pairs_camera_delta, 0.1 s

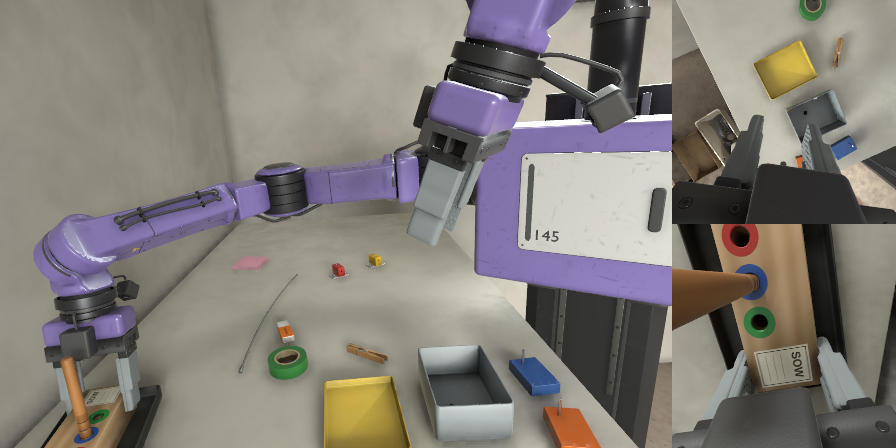R -313 240 520, 10 99 9, -99 11 -12, 59. L 95 -3 367, -22 87 45, 58 -25 78, 40. Base. Camera 378, -8 -96 -26

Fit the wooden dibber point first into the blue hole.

R: position x=+0 y=+0 z=+0 grip=+21 | L: position x=+0 y=+0 z=+0 | base forward=+0 left=+0 turn_left=+0.0
